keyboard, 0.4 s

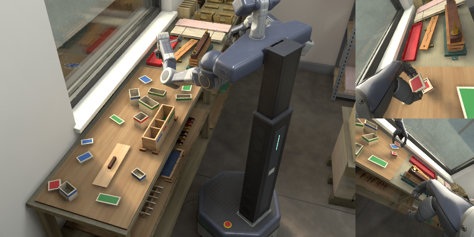R 336 1086 1991, 0 100 0, -91 0 41, 43, tips 15 17 125, 23 76 125, 7 76 125, -10 41 66, -22 39 60. L -89 1177 1924, 11 99 -8, 26 -11 -96, 41, tips 15 -19 124, 24 -75 125, 6 -75 125, -10 -42 56, -22 -42 51. Base. Camera 2117, -1 64 77, 100 2 0

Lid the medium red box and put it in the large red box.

R> x1 L> d3 f46 w2 x14
